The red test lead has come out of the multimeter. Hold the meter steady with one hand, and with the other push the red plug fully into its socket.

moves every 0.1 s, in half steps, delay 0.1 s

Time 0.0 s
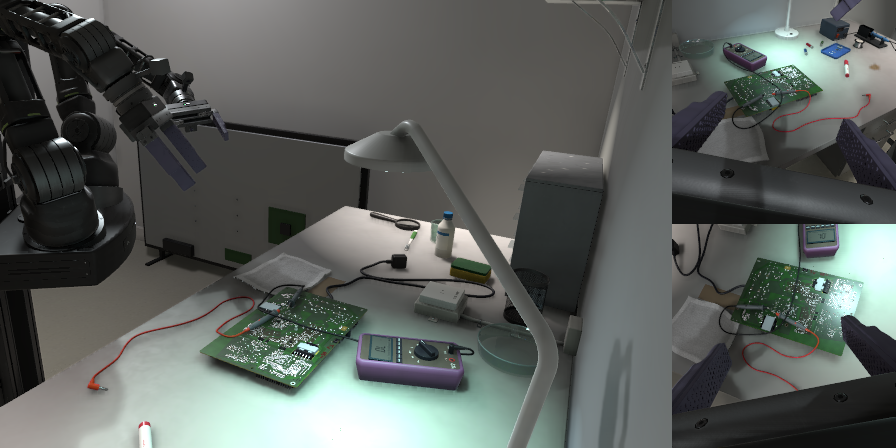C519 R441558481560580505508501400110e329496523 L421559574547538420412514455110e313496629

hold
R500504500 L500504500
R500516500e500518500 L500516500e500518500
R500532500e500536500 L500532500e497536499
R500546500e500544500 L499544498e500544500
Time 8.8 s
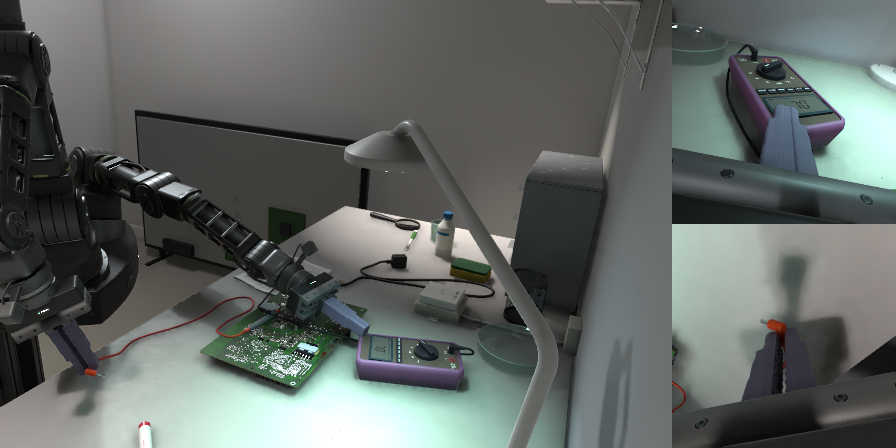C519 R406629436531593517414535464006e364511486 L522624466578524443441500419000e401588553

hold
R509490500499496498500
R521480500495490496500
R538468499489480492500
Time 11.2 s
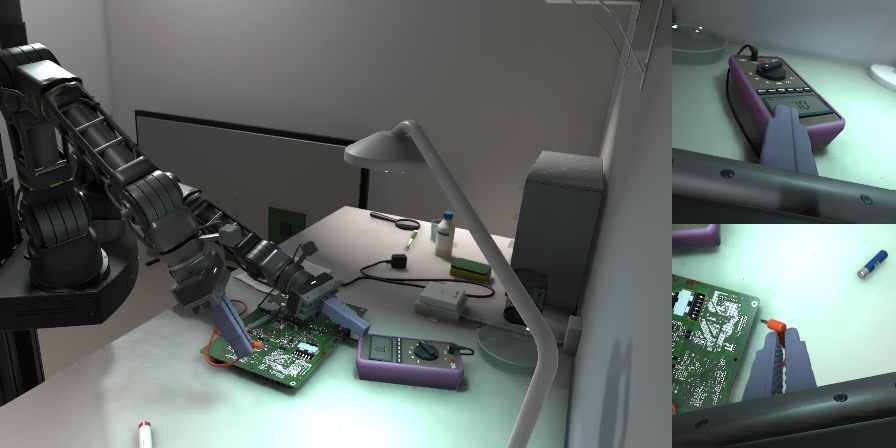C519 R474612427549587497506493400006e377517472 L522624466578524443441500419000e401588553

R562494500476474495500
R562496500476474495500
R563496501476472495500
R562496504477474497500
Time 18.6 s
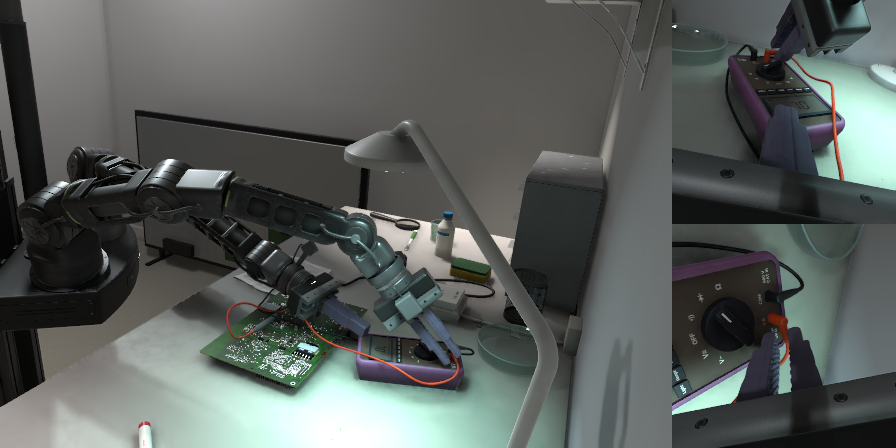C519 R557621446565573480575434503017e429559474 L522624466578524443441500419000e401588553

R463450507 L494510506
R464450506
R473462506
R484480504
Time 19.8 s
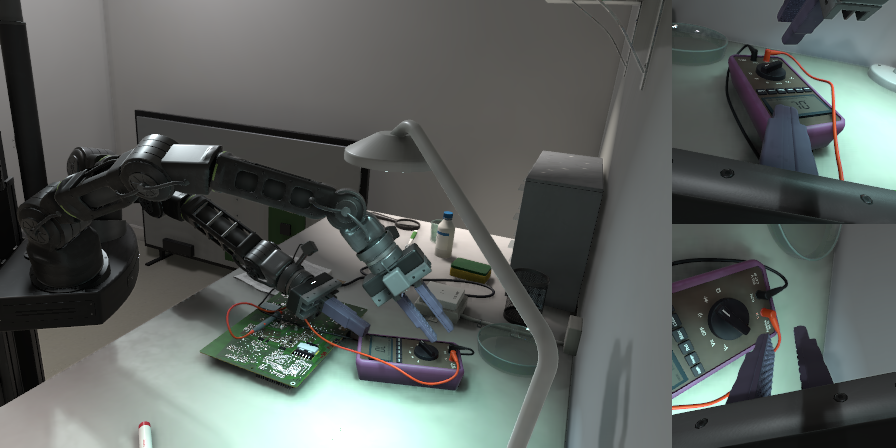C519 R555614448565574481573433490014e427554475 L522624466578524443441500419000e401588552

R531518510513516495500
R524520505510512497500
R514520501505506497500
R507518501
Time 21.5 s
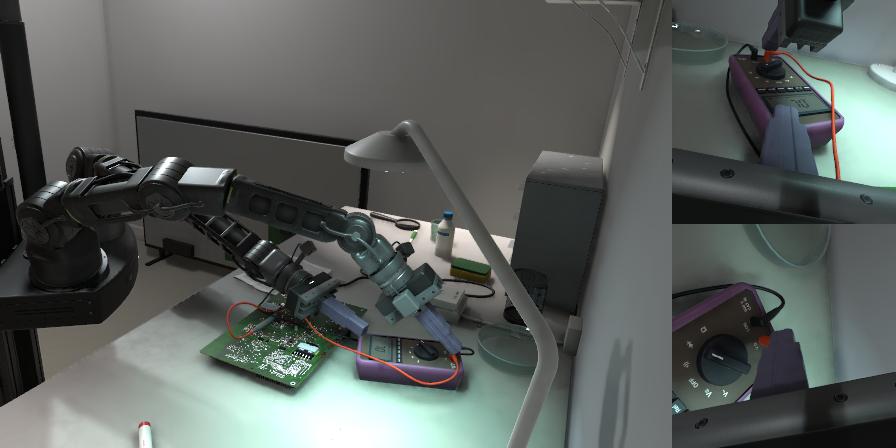C519 R561621449569569480566428479000e431562477 L521624466578525443441500419000e401589553

R494510501
R488496502
R478484506500500504540 L496508505504500503540
R466464510499500503540 L494500506504500503540
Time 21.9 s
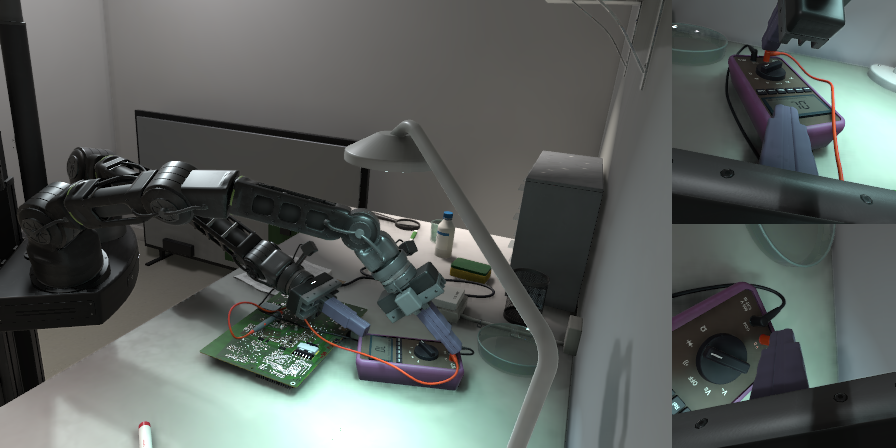C519 R560621449566573481569431478000e432563477 L522624466578524443441500419000e401588553

R461444513499500503540 L490488506501500502540
R459438514500500500540 L476472511500500500540e473428472
R461438513500500500540 L466456521499500498540e451408459
R470452508500500500536 L459454532499498498535e442414459
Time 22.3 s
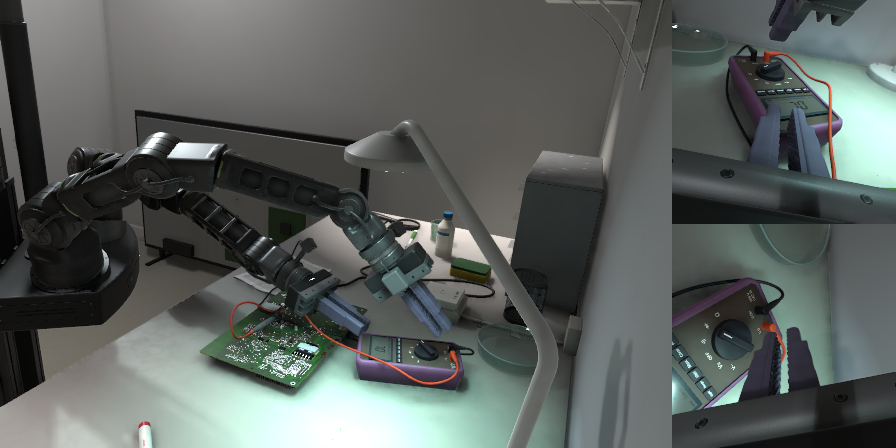C519 R553611451566573480570432478014e425549476 L520622467578526442440500420015e398579550

R482474505 L460464534e445436467
R493490504 L470476524e460462479
R497496504 L483488514e481482490
L491496508
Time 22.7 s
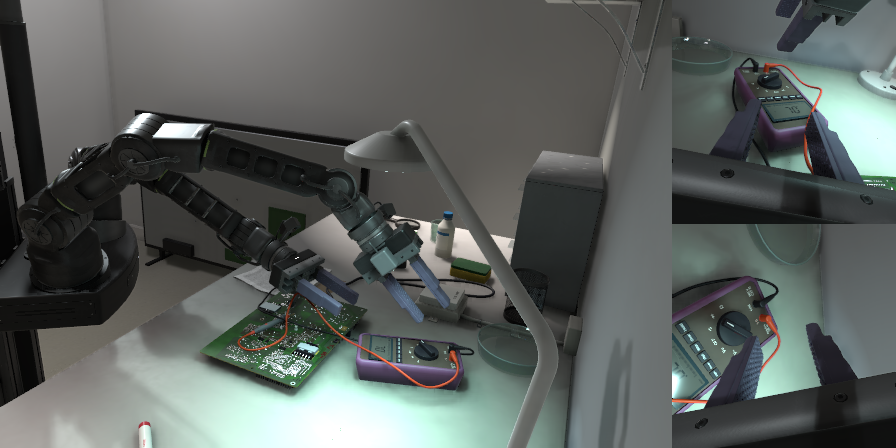C519 R549604452566573480570432478050e421543476 L512613473578525443441500419050e386563542

hold
hold
hold
hold
hold
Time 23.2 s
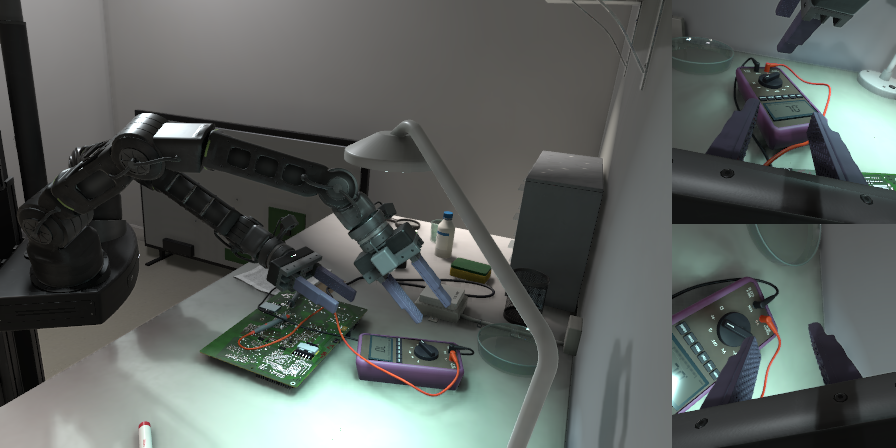C519 R549604452565573480570432478050e421543476 L511613474578525443441500419050e385563542

L497500499
hold
hold
hold
hold
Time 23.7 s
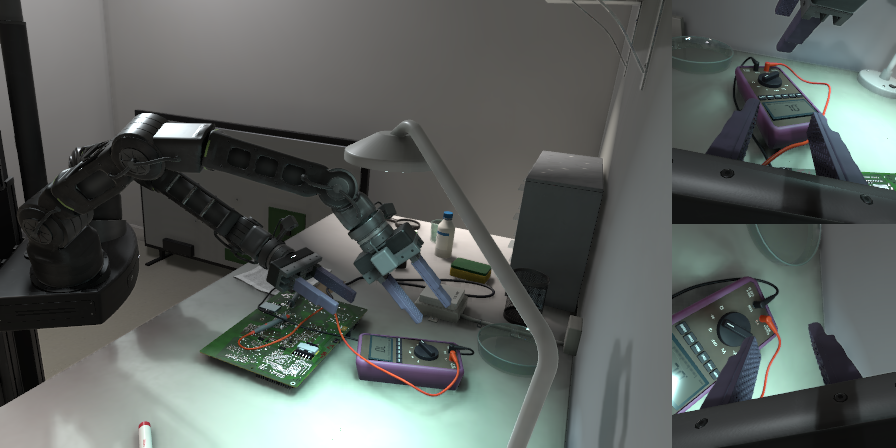C519 R549604452565573480570432478050e421543476 L511613474578525443441500419050e385563542

hold
hold
hold
hold
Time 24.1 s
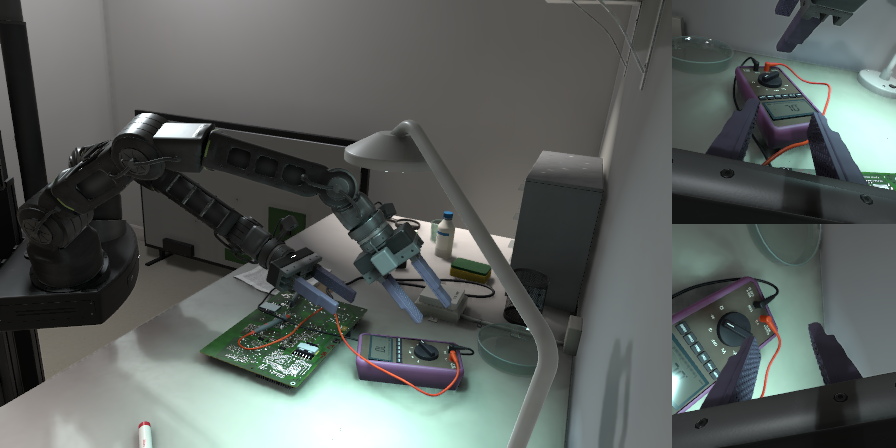C519 R549604452565573480570432478050e421543476 L511613474578525443441500419050e385563542

hold
hold
hold
hold
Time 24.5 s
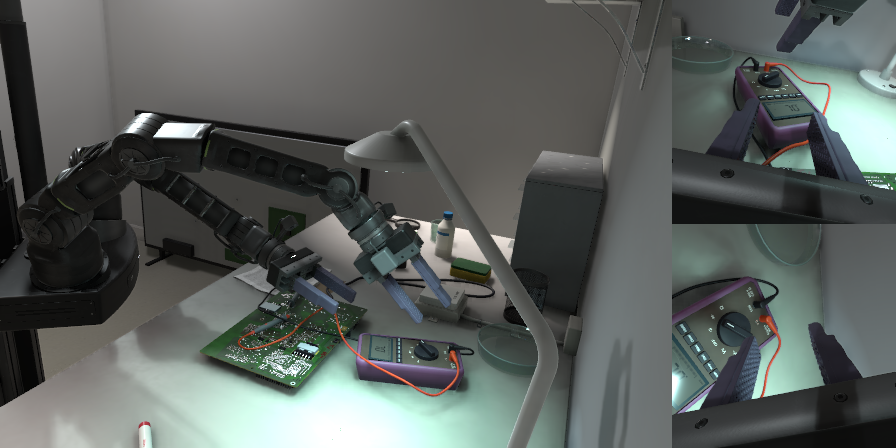C519 R549604452565573480570432478050e421543476 L511613474578525443441500419050e385563542

done
